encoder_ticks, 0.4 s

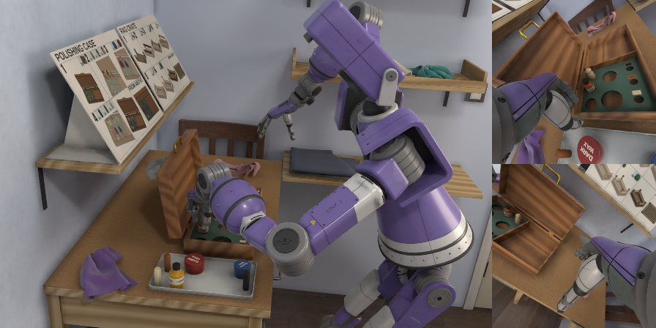R joints 25 146 -57 129 69 15 50, 310 -454 232, 0 0 -100, 100 0 0, 96, tips 15 -12 123, 21 106 124, 4 106 125, -13 107 122. L joints 74 29 -54 97 62 -66 -11, 522 11 122, 5 -2 -100, -45 89 -4, 33, tips 15 -23 124, 24 -71 125, 6 -70 125, -10 -40 66. Torso joints 455. Base. Camera 367 1209 826, 3 -92 -39, -100 -5 5
2328,3712,1399,3512,2833,2220,2611,96,15,-12,123,21,106,124,4,106,125,-13,107,122,2885,2379,1429,3155,2752,1293,1919,33,15,-23,124,24,-71,125,6,-70,125,-10,-40,66,455,0,0,2048

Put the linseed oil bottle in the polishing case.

2328,3712,1399,3512,2834,2219,2611,96,15,-12,123,21,106,124,4,106,125,-13,107,122,2882,2460,1475,3100,2864,1285,1786,33,15,-22,124,23,-71,125,6,-70,125,-10,-40,65,455,0,0,2048
